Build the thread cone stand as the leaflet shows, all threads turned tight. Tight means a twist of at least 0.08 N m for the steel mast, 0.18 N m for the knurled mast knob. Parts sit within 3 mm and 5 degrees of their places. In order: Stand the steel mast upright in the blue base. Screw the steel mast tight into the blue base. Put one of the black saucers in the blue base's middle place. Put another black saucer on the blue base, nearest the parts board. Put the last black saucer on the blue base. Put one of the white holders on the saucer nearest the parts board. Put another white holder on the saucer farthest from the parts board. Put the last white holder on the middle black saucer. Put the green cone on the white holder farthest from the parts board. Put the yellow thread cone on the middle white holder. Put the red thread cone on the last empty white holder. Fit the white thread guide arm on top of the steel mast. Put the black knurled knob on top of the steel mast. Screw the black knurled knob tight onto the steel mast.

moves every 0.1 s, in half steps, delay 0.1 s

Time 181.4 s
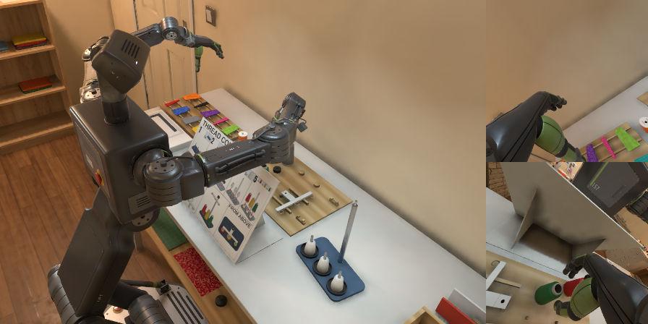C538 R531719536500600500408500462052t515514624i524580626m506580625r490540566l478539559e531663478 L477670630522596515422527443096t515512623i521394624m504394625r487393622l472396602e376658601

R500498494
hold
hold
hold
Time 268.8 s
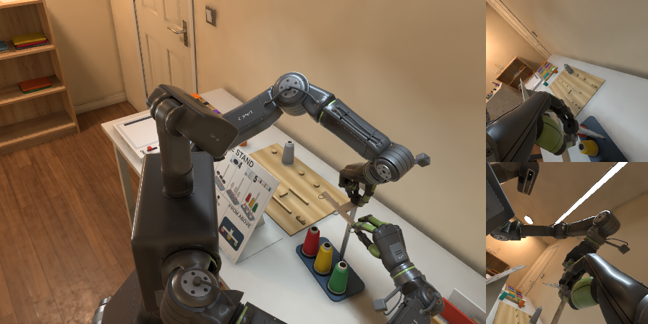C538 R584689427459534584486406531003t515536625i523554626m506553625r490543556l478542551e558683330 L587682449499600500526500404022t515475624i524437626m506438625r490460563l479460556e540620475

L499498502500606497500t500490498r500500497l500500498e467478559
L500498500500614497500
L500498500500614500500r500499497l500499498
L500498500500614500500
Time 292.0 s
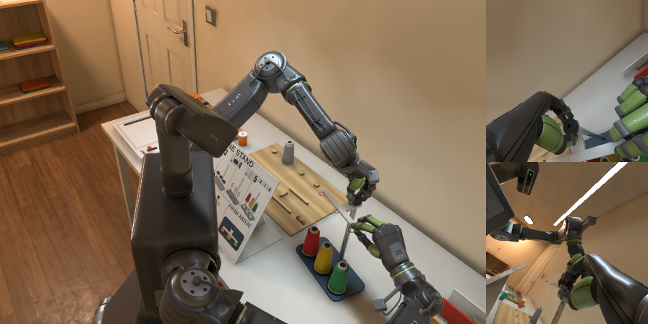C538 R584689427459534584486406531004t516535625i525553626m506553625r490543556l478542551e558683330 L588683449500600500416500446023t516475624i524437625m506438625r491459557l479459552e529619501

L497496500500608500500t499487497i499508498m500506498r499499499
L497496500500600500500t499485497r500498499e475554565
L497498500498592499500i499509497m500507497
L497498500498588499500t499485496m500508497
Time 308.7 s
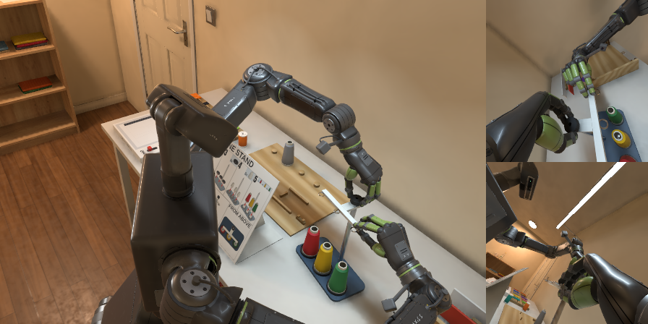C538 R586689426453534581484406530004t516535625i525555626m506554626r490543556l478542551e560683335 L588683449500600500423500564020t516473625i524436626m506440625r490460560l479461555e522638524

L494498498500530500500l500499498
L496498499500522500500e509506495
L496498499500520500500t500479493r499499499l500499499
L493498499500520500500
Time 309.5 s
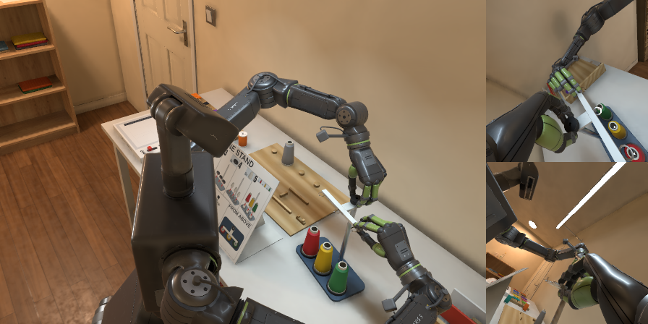C538 R586689426453534581484406530004t516535625i525555626m506554626r490543556l478542551e560683335 L588683448500600499458501591020t516473624i524436626m506439625r490458556l478459551e526644523

L493498499500520500500
Rm500499499 L494498501503514500500t499480494i498515495r500499500
hold
L494498501502502501500
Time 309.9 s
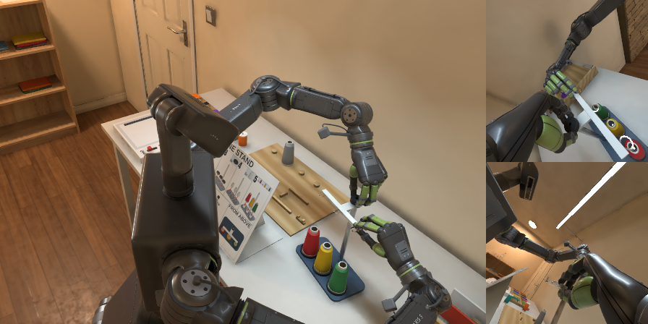C538 R586689426453534581484406530004t516536625i525555626m506554626r490543556l478542551e560683335 L588683448500600499470501595020t516473624i525436626m506439625r490458556l478459551e528646522

hold
Li497513496
Lt500491498i499506499m500504499
Lt500501500i501500500m500499500
Lt500502500i501498500m500498500
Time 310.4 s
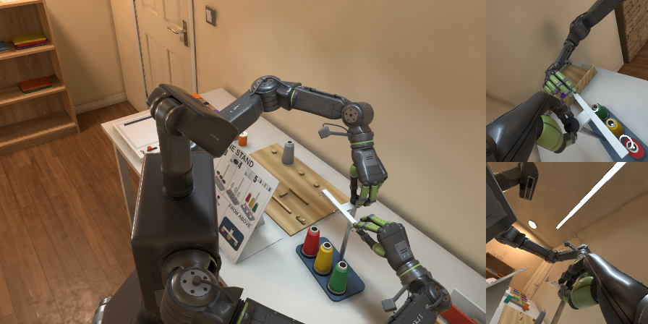C538 R586689426453534581484406530004t516536625i525555626m506554625r490543556l478542551e560683335 L588683448500600499471501596021t515473625i525436626m506438626r490457556l478459551e528646522

Lt500504500i500496500m500496500
Lt500508500i500490499m500489500r500501502l500501501
Lt500505500i499492499m500489499r500503504l501503503
Li499496499m500493499r500503504l501502505
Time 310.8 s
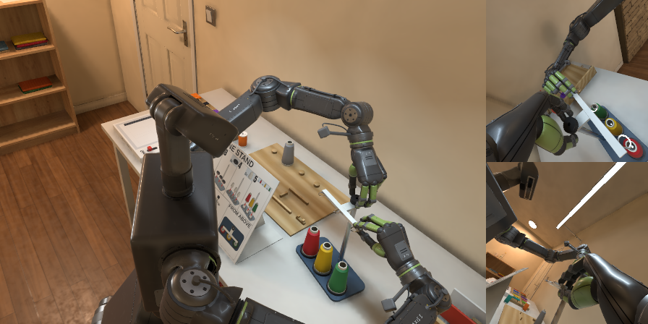C538 R586689426453534581484406530004t516535625i525555626m506554625r490543556l478542551e560683335 L588683448500600500471500596035t515480625i525428626m506430626r490458557l478459552e528646522

Lt500499500i499500500m501499500r500501505
Li499501500r500500504l500501503
Lr500499503l500500502
Lr500500502l500500502
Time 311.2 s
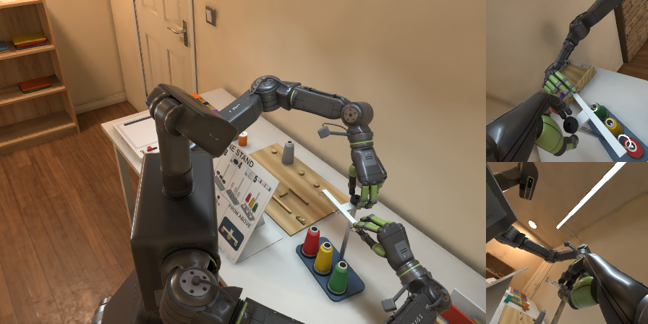C538 R586689426453534581484406530004t516535625i525555626m506554625r490543556l478542551e560683335 L588683448500600500471500596038t515480625i524427625m507427625r490460563l479462557e528646522

Lr500500502
Lr500500502l501500502
L497498500500484500500
L497498500500460500500e481480510
L498498499501438498500
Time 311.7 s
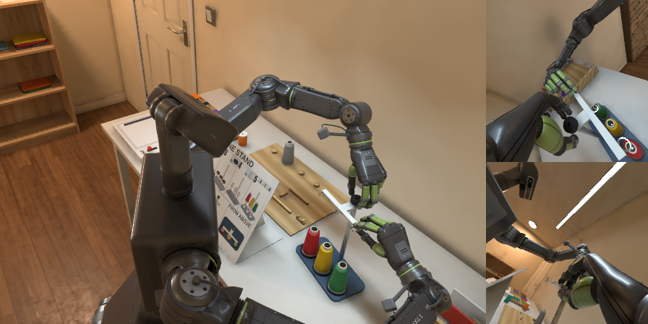C538 R586689426453534581484406530004t516536625i525555626m506554625r490543556l478542551e560683335 L588683448500600500462500593038t515479625i524427625m507427625r490460566l479461560e527645522

L498498499501424498500e471450504
L500498500500422500500
L500498500498430499500e486448486
L498498499498448499500t500494500i500505500m500505500
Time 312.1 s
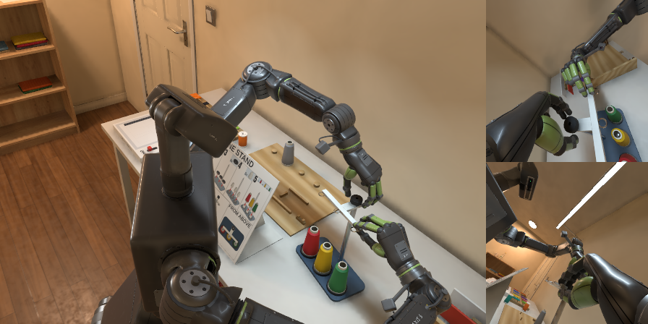C538 R586689426453534581484406530004t516535625i525555626m506554625r490543556l478542551e560683335 L588683449500600501420500560038t515479625i524427625m507427625r490460566l479461560e521636523

L498498499500474500500
Lt500494500i500505500m500505500
L498498499500498500500t500498500i500505500m500505500
Lt500500499i500505500m500505500
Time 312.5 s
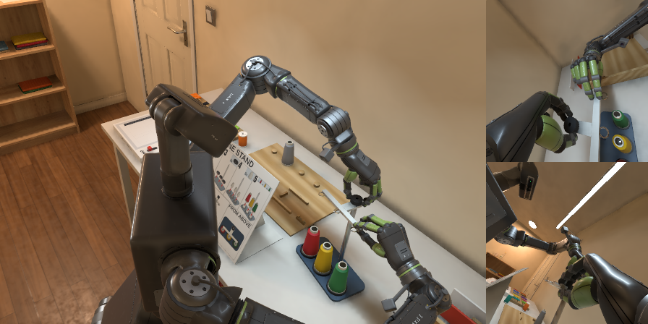C538 R586689426453534581484406530004t516535625i525555626m506554625r490543556l478542551e560683335 L588683449500600501411500545027t515475625i524432625m507432625r490460566l479461560e520631521

Li500505500m500505500
Li500501500m500505500
Lm500506500
L497498500t501496500i500504499m500502499
Lt502487497i499508498m499505497r500500498l500499498
Lt502482496i499509497m499507496r500500497l501500497
Lr500500497l501500497
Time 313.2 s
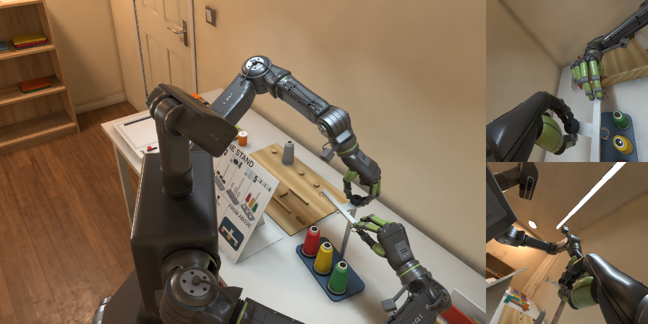C538 R586689426453534581484406530004t516536625i525555626m506554625r490543556l478542551e560683335 L588683449501600500411500545023t515475624i524436626m507438626r490460566l479461560e520631521

L497498500500506500500i498510497m500507497r500500497l501500497
L497498500500520500500t502483496m500508497r500500497
L497498500499534502500r500500497l500500498
L496498499500546500500t501482495i499512497r500500497l500500498
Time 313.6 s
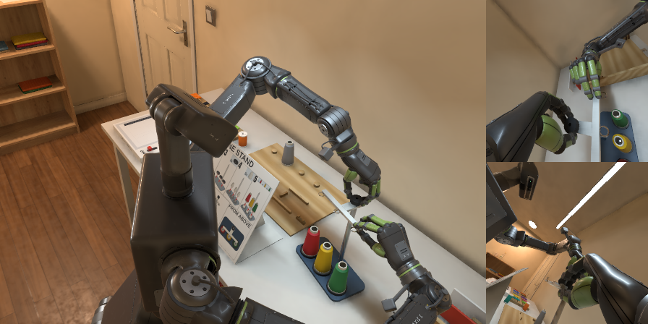C538 R586689426453534581484406530004t516535625i525555626m506554625r490543556l478542551e560683335 L588683449500600500414500551021t515474624i524436625m506439625r490460562l480461555e521632522

L496498499500548500500t499480494i498513496m499509496l500500498
L494498498500542500500t498478493i498515496r500499497l500499498
L494498498500534500500i498515495m500509496
L494498498500526500500l500499499
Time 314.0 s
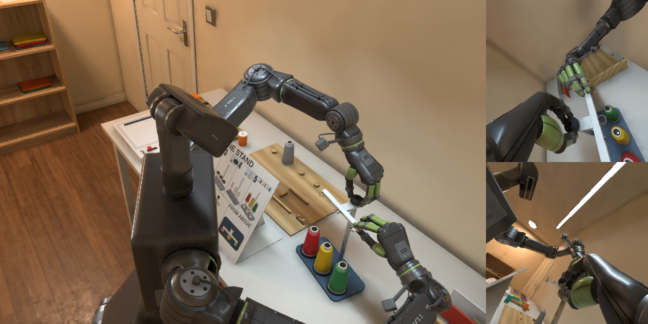C538 R586689426453534581484406530004t516536625i525555626m506554625r490543556l478542551e560683335 L588683449500600500434500575020t517473624i523435626m505440625r491459558l479461553e522638524

L494498498500522500500r499499499l500499499
L494498498500520500500e509508495
L493498499500520500500t496479493r499499499l500499499
L493498499502520501500
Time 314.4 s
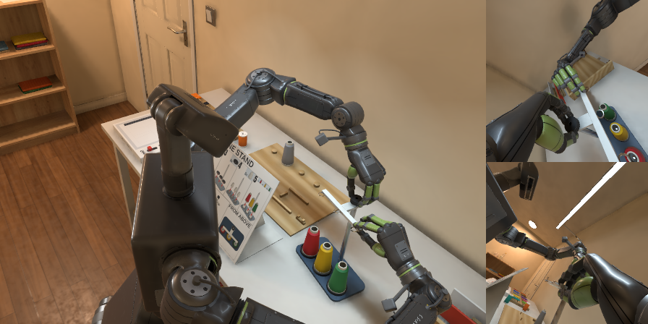C538 R586689426453534581484406530004t516536625i525555626m506554625r490543556l478542551e560683335 L589683449501600500446501584020t518473624i524435626m506440625r490458557l479459552e524641524

L493498499500520503500
L491498498499522502500t493479493r500499499
L491498498500522500500
L491498498502522501500
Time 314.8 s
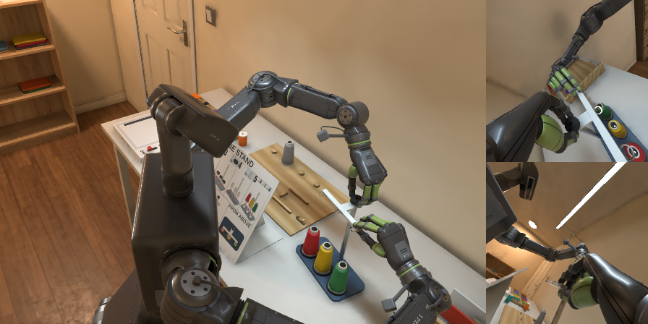C538 R586689426453534581484406530004t516536625i525555626m506554625r490543556l478542551e560683335 L589683449501600499460501592020t520473624i523434626m506441625r490458556l478458551e526643523

L490498497502518501500t490479493m500507497
hold
hold
Lt489479493i499517495
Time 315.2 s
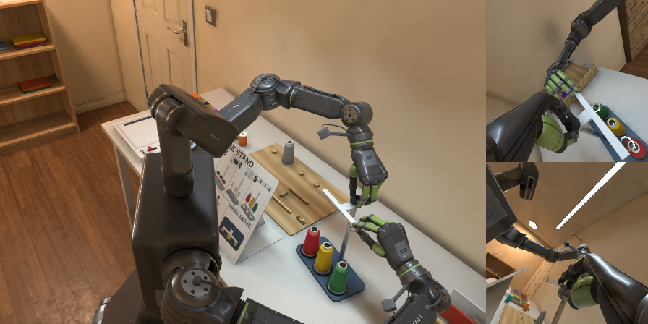C538 R586689426453534581484406530003t516536625i525556626m506553625r490543556l478542551e560683335 L589683448501600500469501595020t520473624i523434626m506441625r490457556l478458551e527645522

Lt494484495i499513496m500506497
Lt496494499i500505499m500502499
Lt500501500i500499500m500499500
Lt500503500i500497500m500497500
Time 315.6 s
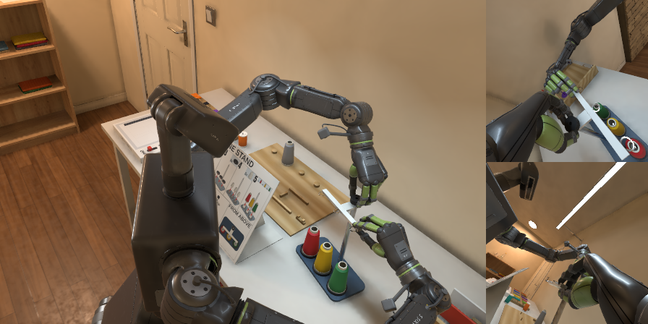C538 R586689427453534581484406530003t516536625i525556626m506553625r490543556l478542551e560683335 L589683448501600500469501595022t519473624i524433626m505440625r490457556l478458551e527645522

Lt500505500i499496500m500495500
Lt498508500i499493499m501487500r500501502l500501501
Lt497504500i500496499m501487499r500502506l501502505
Lt497501500m501490499r500501505l500501504
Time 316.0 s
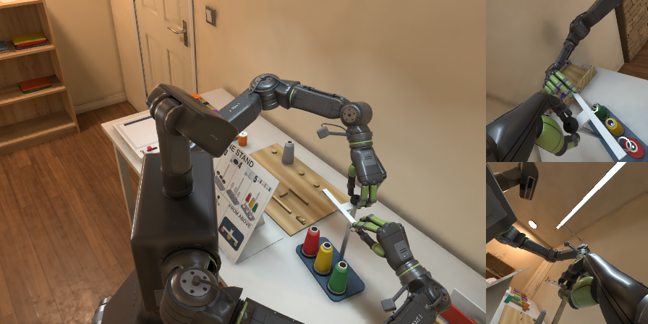C538 R586689427453534581484406530003t516536625i525556626m506553625r490543556l478542551e560683335 L588683448501600500470500595033t519478624i523428626m505433625r490458556l478459551e527645522

Li501501500m501498500r500501503l500501503
Lt499499500m500502501r500502503l500500502
Lr500502503
Lt499500500m500502500r500501503l501500502
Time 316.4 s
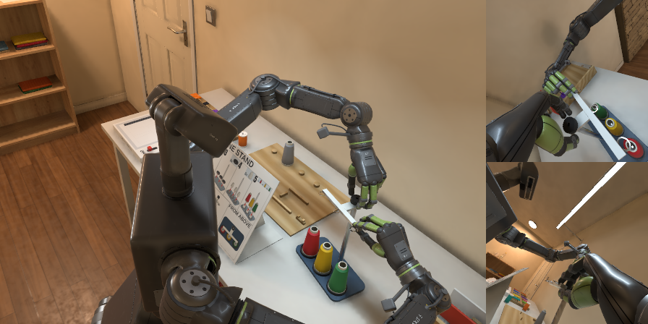C538 R586689427453534581484406530003t516536625i525556626m506553625r490543556l478542551e560683335 L588683448500600500470500596038t516479624i524427626m506426625r490460562l478460556e527645522

hold
L500498500500498500500l500500502
L500498500500478500500r500499501l500500502e489484504
L500498500500454500500r500499501
L497498500500434500500r500499501
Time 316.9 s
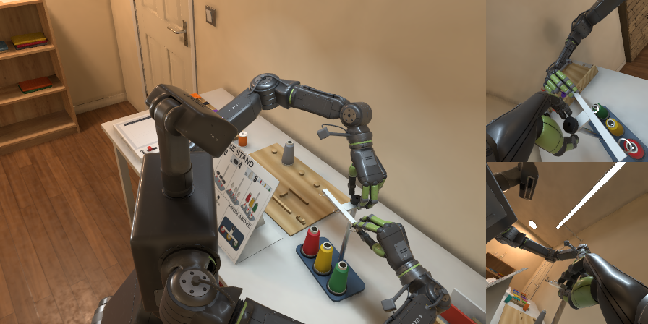C538 R586689427453534581484406530003t516536625i525556626m506553625r490543556l478542551e560683335 L588683448500600500464500593037t515479624i524427626m506427625r490461565l478461559e526643522

L497498500500420500500e470442499
L500498500500422500500
L498496499500432500500t500498500i500503500m500502500
L498498499500456500500t500495500i500506500m500505500
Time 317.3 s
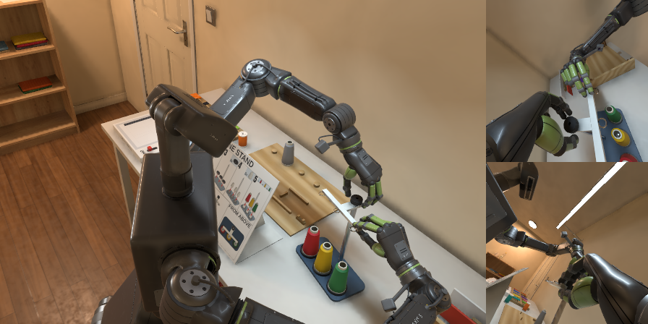C538 R586689427453534581484406530003t516536625i525556626m506553625r490543556l478542551e560683335 L588683449500600500422500562037t515479624i524427626m506427625r490460566l478461559e520633523

L498498499500482500500
Lt500496500i500506500m500505500
Lt500499500i500506500m500505500
Lt500501500i500501500m500505500
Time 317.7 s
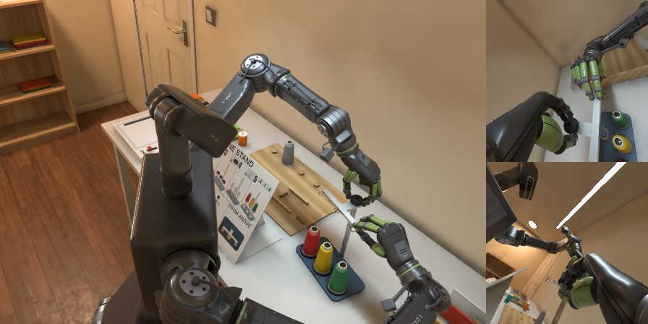C538 R586689427453534581484406530003t516536625i525556626m506553625r490543556l478542551e560683335 L588683449500600500411500545027t515475624i524433626m506432625r490460566l478461559e520629521

Lm500505500
Lt500497500i499504499m500501500
Lt501488498i499509498m500504498r500500498l501500499
Lt501483496i499510498m499506497r500500497l501500497
Lt501482495i498511497m499508496r500500497
L497498500500510500500t501481495r500500497l501500497
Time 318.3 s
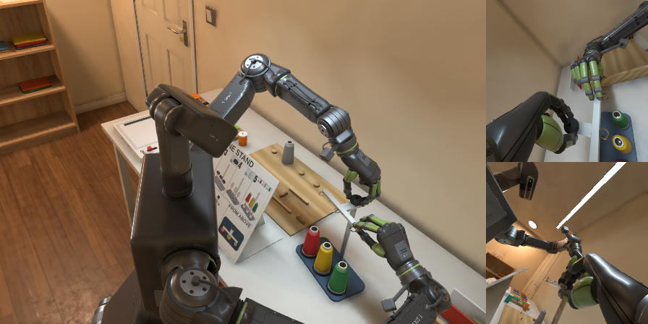C538 R586689426453534581484406530003t516536625i525556626m506553625r490543556l478542551e560683335 L588683449500600500411500545023t516474625i524436626m506436625r490460564l479460558e520629521

L498498499500524500500t501481494i498512496m500509496r500500497e501510506
L500498500500536500500t501480494i498513496m500509497r500500497l500500498
L497498500500546500500t500477493i498514496m500510497r500500497l500500498
L497498500500548500500t498475492i498515495m500511496l500500498
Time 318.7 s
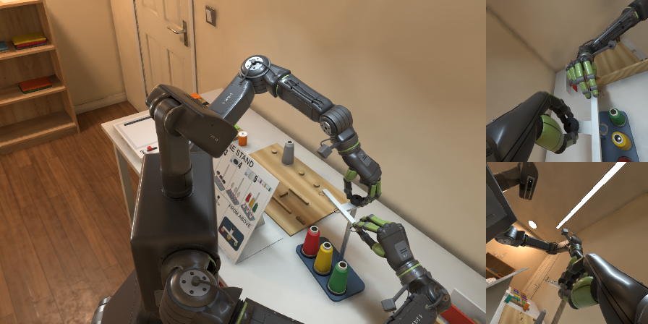C538 R586689426453534581484406530003t516536625i525556626m506553625r490543556l478542551e560683335 L588683449500600501419500559022t518474624i524436626m506437625r490460561l479460555e520631522

Rt500510497 L496498499500542500500t497474491i498516495r500499498l500499498
L496498499498532499500t495474491m500509496r500499498l500499498
L494498498500524500500t493474491
L493498496500522500500t495475491i498517494r500499499l500499499
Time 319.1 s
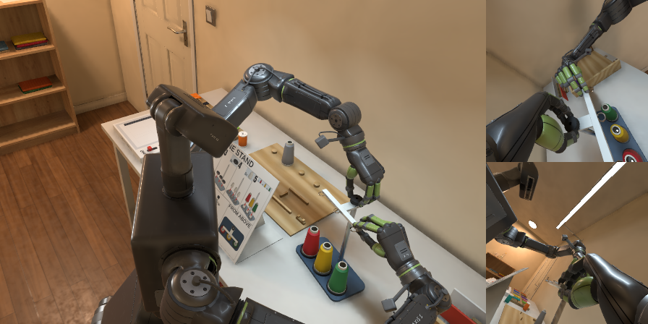C538 R586689427453534581484406530003t516536625i525556626m506553625r490543556l478542551e560683335 L589683449500600500440500580020t519473624i524435626m505440624r490459558l479459552e522638524

L493498496500520500500
L493498496500520500500t494476492i498518494r499499499l500499499e511506493
L493498496502520501500e512504492
L491498495502522501500e514510493
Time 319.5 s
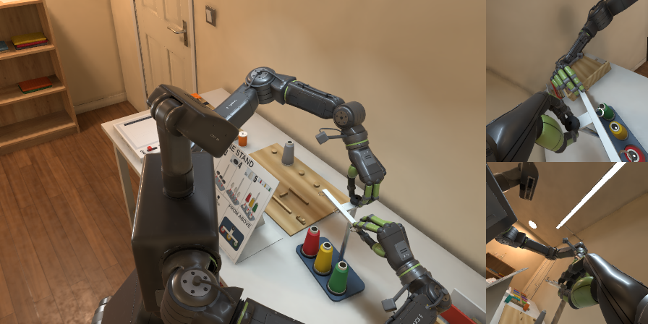C538 R586689427453534581484406530003t516536625i525556626m506553625r490543556l478542551e560683335 L589683449501600499451501587019t519472624i524434626m505441624r490459557l478458551e524640523

L491498495500522500500t493477492m501506497r500498499e514510493
L493498496500522500500
Rt499509497m499497498 L490498497502522501500
L490498497502516501500t492477492m500505498
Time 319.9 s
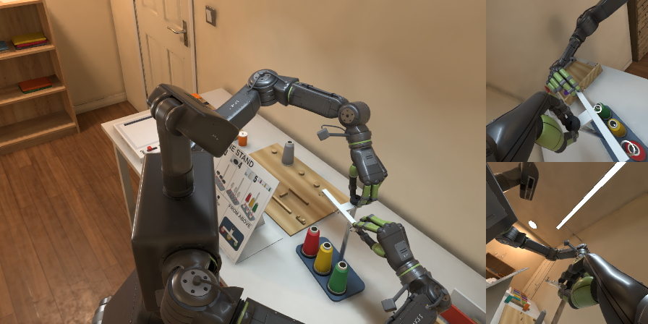C538 R586689426453534581484406530003t516536625i526556627m506553625r490543556l478542551e560683335 L589683449501600499464501593019t519472624i524434626m506441624r490457556l478458551e526642522

hold
Lt491477491i498520493m500504498
L490500497
Lt496480493i498517494m500503498
Lt495490497i500508498m500501499
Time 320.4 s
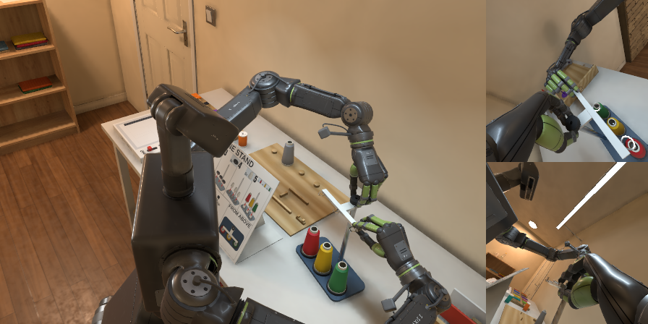C538 R586689426453534581483406530002t517536625i526556627m505550623r490543556l478542551e560683335 L589683449501600500469501595019t519472624i523434626m505442624r490457555l478458551e527642522

Lt500501500i500499500m500499500
Lt500503500i500498500m500497500
Lt500504500i500496500m500496500
Lt499508500i500493499m501488500r500501502l500501501
Lt498505500m501487501r500502506l501502505
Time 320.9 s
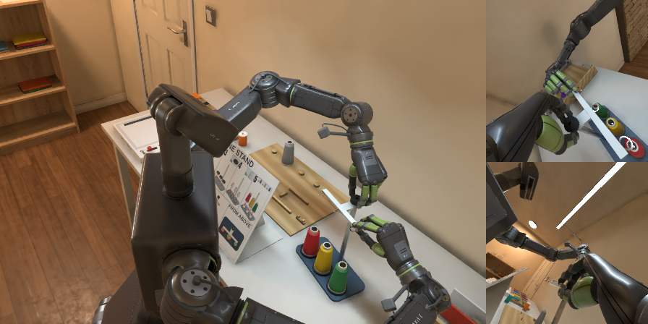C538 R586689427453534581484406530002t516536625i525556627m505550623r490543556l478542551e560683335 L588683449500600500470500595027t519476624i523430626m505437624r490457556l478458551e527642522

Lt497503500i500498499m502488500r500501504l500501504
Lm501496501r500503504l501502504
Lt498500500i501502500m500501500r500502504l501502503
Ll501501503
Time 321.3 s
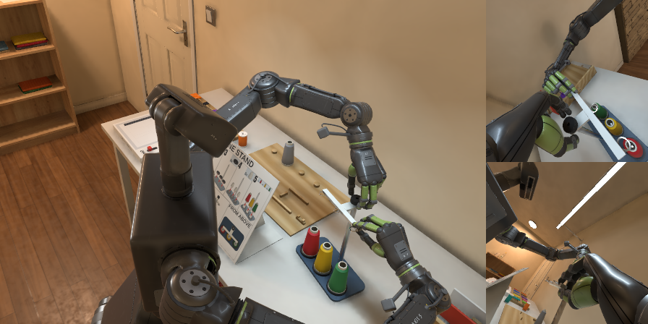C538 R586689427453534581483406530002t516536625i525556627m505550623r490543556l478542551e560683335 L588683448500600500470500596040t516480624i523426625m507424625r490460561l478461556e527642522

Li500501500m500502500
Lr500500502l500500502
Rt499508498i496489496 Lt500501500i500499500m500499500
Rt500504499i498495498 Lm500499500l500500501
Rt500499500i501500500 Lr500499501
Rt500497500i501502500m500503500 Li500499500
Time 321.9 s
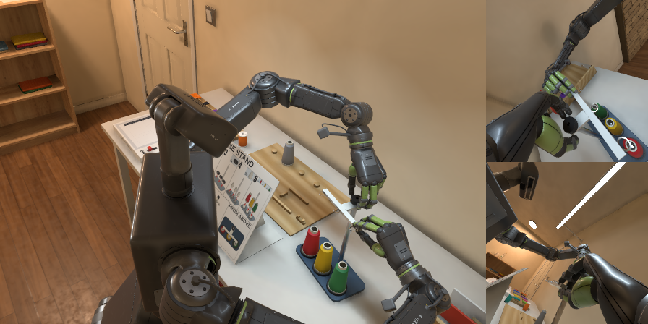C538 R586689426453534581483406530003t516536625i525557627m505550623r490543556l478542551e560683335 L588683448500600500470500596039t515481624i524426625m506426625r490460565l479462559e527642522

Rt500495500i500504500m500505501
Rt500488500i500515500m500514502r500498502l500499502
Rt499491499i499512498m500514501r500499504l500499503
Rt499495500i498507498m501510501r500499503l501497504
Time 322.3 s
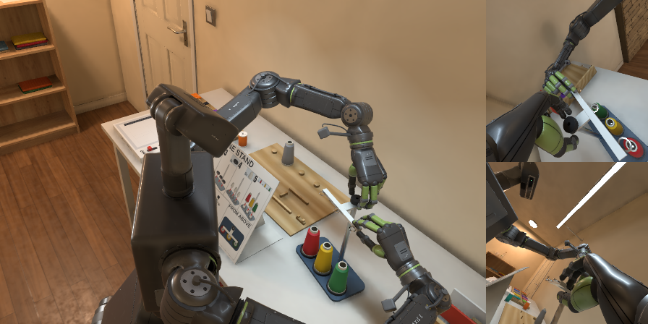C538 R586689427453535581483406530021t516528625i526568627m506560624r490541557l478541552e560683335 L588683448500600500470500596040t515481624i524426625m506426625r490460566l479461559e527642522

Rt499499500i498499499m501505501r500499506l501499505
hold
Rt500499500i500499500m500503500r500499504l500500503
R507490482t500494500i500505500m500507500r500500502 L498480499
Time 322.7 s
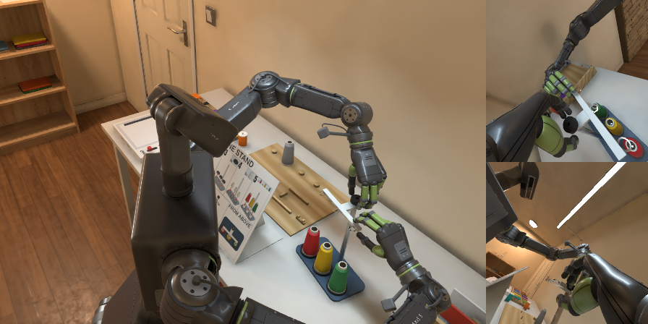C538 R586689427453535581483406530029t515525625i524569625m506568625r490540564l479540558e560683335 L588683449500600500470500596040t515481624i524426625m506426625r490460566l479461559e527642522

R520480460i500505500m500506500r500500502l500500501 L496458499
R507470444l500500501 L484442494
R481462441 L466438488e490472497
R461462453 L447446480e479468503
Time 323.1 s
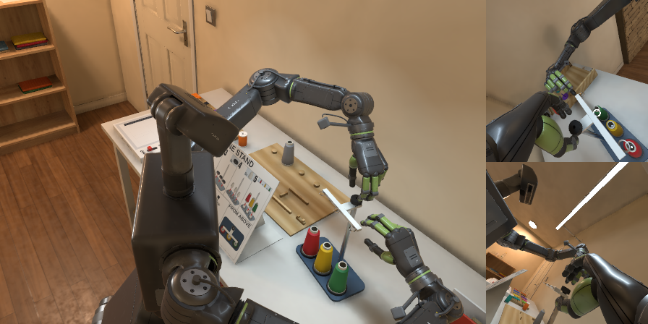C538 R588685418453535581483406530040t515519625i524574625m506574625r490540566l478539559e559681331 L586674448500600500470500595040t515481624i524426625m506426625r490460566l479461559e526640521

R453470469 L434462477
R465484486e489490473 L438474481
R484494497e499494494 L452482486
R499498502e502496501 L472490493
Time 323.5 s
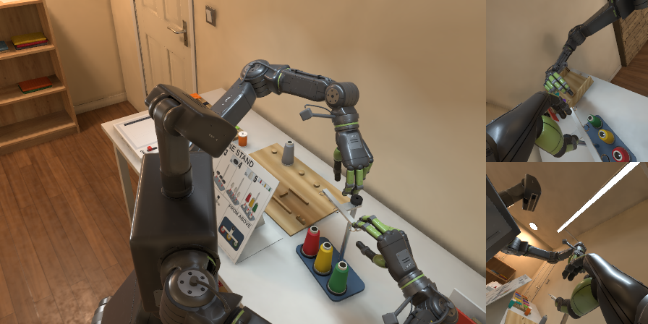C538 R580680412453535581483406530040t515519625i524574625m506574625r490540566l478539559e555678320 L573667444501600500470500595040t515481624i524426625m506426625r490460566l479461559e521634523

L487496497
L496498499
hold
hold
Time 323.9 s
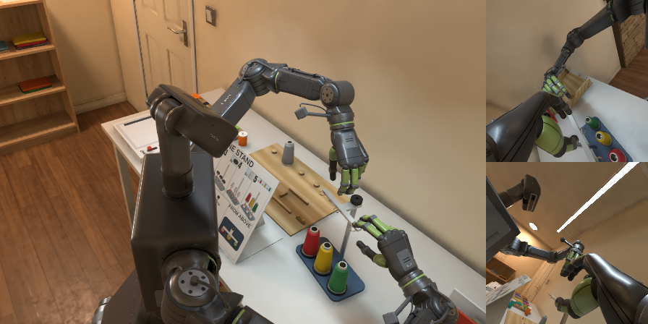C538 R581680413453534581483406530040t515519625i524574625m506574625r490540566l478539559e555677320 L571666443500600500470500595040t515481624i524426625m506426625r490460566l479461559e520634524

hold
hold
hold
hold
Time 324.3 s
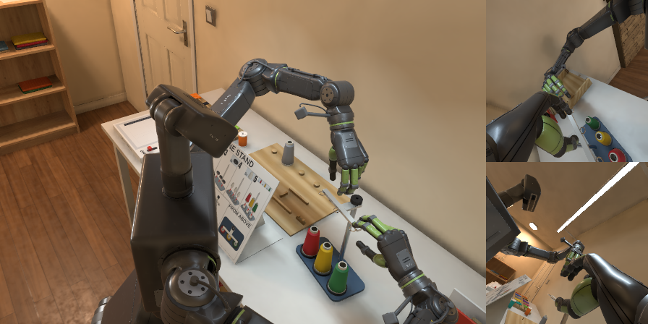C538 R581680413453534581483406530040t515519625i524574625m506574625r490540566l478539559e555677320 L571666443500600500470500595040t515481624i524426625m506426625r490460566l479461559e520634524

hold
hold
hold
hold
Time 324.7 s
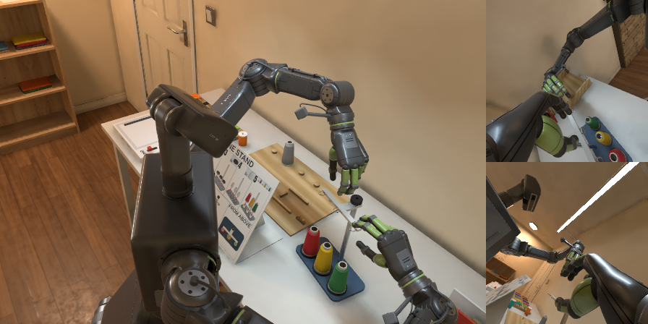C538 R581680413453534581483406530040t515519625i524574625m506574625r490540566l478539559e555677320 L571666443500600500470500595040t515481624i524426625m506426625r490460566l479461559e520634524

done
